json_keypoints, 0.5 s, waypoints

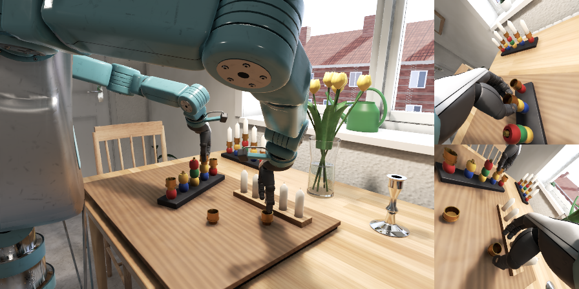R 511 -276 84, 0 0 -100, 64 76 0, 52, tips 15 13 124, 24 80 125, 7 81 125. L 540 30 126, 1 0 -100, -66 -75 -1, 21, tips 16 -29 124, 23 -64 125, 6 -66 125. Base. Camera 19 -706 374, 60 77 -23, 79 -62 0
{"right": {"points": [510.9, -276.2, 203.8, 487.6, -303.7, 83.8, 534.1, -248.5, 83.8], "thumb": [15.3, 13.1, 123.9], "index": [24.1, 79.9, 125.1], "middle": [6.6, 80.6, 125.4]}, "left": {"points": [539.1, 29.7, 245.8, 526.3, 14.8, 125.6, 553.2, 45.1, 125.9], "thumb": [16.1, -29.4, 123.8], "index": [23.1, -64.2, 124.5], "middle": [5.7, -65.6, 125.1]}, "base": [0.0, 0.0, 0.000]}

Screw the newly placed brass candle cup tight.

{"right": {"points": [511.2, -276.0, 203.6, 487.9, -303.5, 83.6, 534.3, -248.5, 83.6], "thumb": [15.4, 13.0, 123.9], "index": [24.1, 79.3, 125.2], "middle": [6.6, 80.5, 125.4]}, "left": {"points": [540.9, 30.5, 245.8, 528.6, 33.6, 125.7, 553.6, 27.9, 125.8], "thumb": [16.0, -42.7, 120.1], "index": [22.7, -60.1, 123.7], "middle": [6.1, -58.2, 122.7]}, "base": [0.0, 0.1, 0.000]}
